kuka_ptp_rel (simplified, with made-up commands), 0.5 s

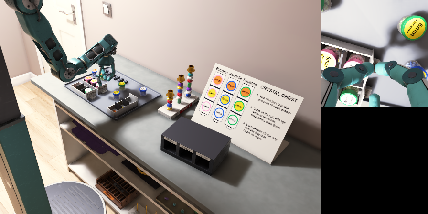R joints 0 12 97 39 -97 112, 460 69 934, 0 -1 -100, -22 -98 1, 33, tips 0 -10 152, 9 5 153, -47 27 153. Torso joints 805. Base. Camera -388 -1073 1728, 62 54 -57, 68 -74 3

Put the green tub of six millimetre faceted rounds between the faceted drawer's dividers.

PTP_REL {A1 3.39, A2 17.10, A3 -29.71, A4 0.71, A5 0.56, A6 -18.87}
